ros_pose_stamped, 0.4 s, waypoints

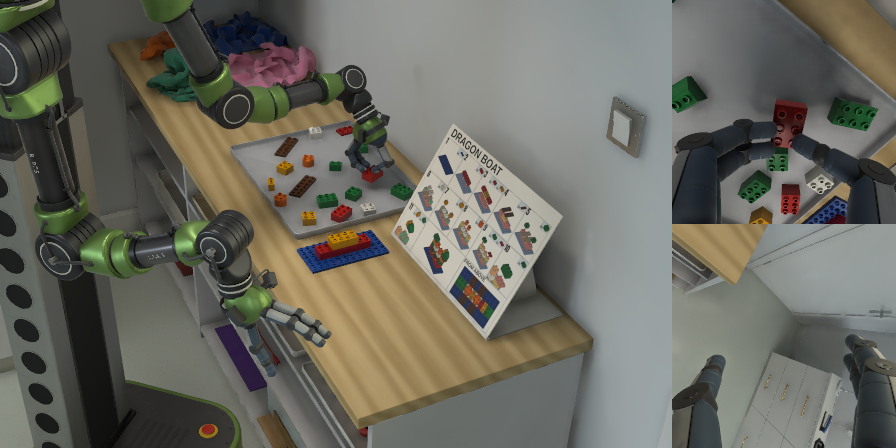R 560 -267 974, 75 -7 -66, 66 -5 75, 126, tips 0 -75 146, 12 74 147, -12 74 147. L 417 600 811, 0 0 -100, 96 -30 0, 14, tips 0 16 129, 12 -15 131, -12 -16 131. Base. Camera 1057 -1452 2106, -28 78 -56, 94 33 0
right_pose: {position: {x: 0.5602, y: -0.2666, z: 0.9737}, orientation: {x: 0.670, y: 0.618, z: 0.276, w: 0.305}}
right_gripper: {position: 0.1261}
right_thumb: {thumb_x: 0.0000, thumb_y: -0.0749, thumb_z: 0.1456}
right_index: {index_x: 0.0115, index_y: 0.0737, index_z: 0.1467}
right_middle: {middle_x: -0.0115, middle_y: 0.0737, middle_z: 0.1467}
left_pose: {position: {x: 0.4172, y: 0.6001, z: 0.8106}, orientation: {x: 0.805, y: 0.593, z: 0.001, w: 0.002}}
left_gripper: {position: 0.0145}
left_thumb: {thumb_x: 0.0000, thumb_y: 0.0162, thumb_z: 0.1294}
left_index: {index_x: 0.0115, index_y: -0.0150, index_z: 0.1305}
left_middle: {middle_x: -0.0115, middle_y: -0.0157, middle_z: 0.1310}
base: {forward: 0.0000, left: 0.0000, turn_left: 0.000}

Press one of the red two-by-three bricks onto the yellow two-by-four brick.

right_pose: {position: {x: 0.5601, y: -0.2672, z: 0.9735}, orientation: {x: 0.670, y: 0.618, z: 0.276, w: 0.305}}
right_index: {index_x: 0.0115, index_y: 0.0736, index_z: 0.1468}
right_middle: {middle_x: -0.0115, middle_y: 0.0736, middle_z: 0.1467}
left_pose: {position: {x: 0.4551, y: 0.4483, z: 0.8554}, orientation: {x: 0.874, y: 0.487, z: 0.001, w: 0.002}}
left_gripper: {position: 0.0000}
left_thumb: {thumb_x: 0.0000, thumb_y: 0.0102, thumb_z: 0.1264}
left_index: {index_x: 0.0115, index_y: -0.0120, index_z: 0.1285}
left_middle: {middle_x: -0.0115, middle_y: -0.0107, middle_z: 0.1291}
base: {forward: 0.0000, left: -0.0001, turn_left: -0.001}
